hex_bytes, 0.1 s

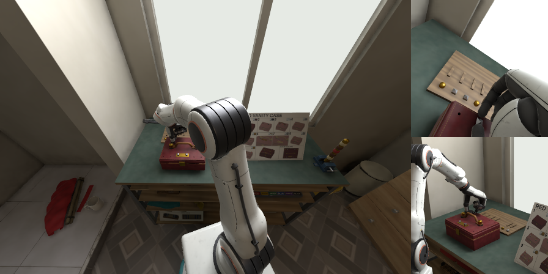R -193 607 643, -2 100 -5, 11 5 99, 6, tips 24 47 155, 25 86 157, 9 63 97, -15 59 86, -31 57 78. Base. Camera 708, 0 68 74, 100 0 0

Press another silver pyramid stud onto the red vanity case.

7CF8227C7800800800F5080080080080080080080080080080080080D800800800800800800
